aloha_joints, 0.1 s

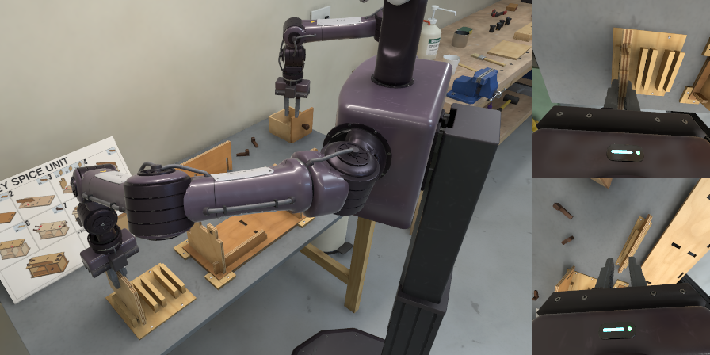R joints 122 75 -125 101 -84 7 13, 435 -428 209, 0 0 -100, -98 -18 0, 24. L joints 102 48 -125 78 -66 13 -79, 543 357 124, 0 0 -100, -34 -94 0, 9. Torso joints 831. Base. Camera -54 784 901, 35 -72 -60, -90 -43 -1
[1.784, 0.834, -2.177, 1.365, -1.156, 0.224, -1.386, 0.08, 2.128, 1.311, -2.190, 1.756, -1.463, 0.116, 0.228, 0.22, 0.831, 0.000, 0.000, 0.000]

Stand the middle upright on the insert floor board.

[1.831, 0.845, -2.165, 1.388, -1.207, 0.236, -1.386, 0.00, 2.129, 1.312, -2.190, 1.756, -1.462, 0.116, 0.228, 0.22, 0.831, 0.000, 0.000, 0.000]
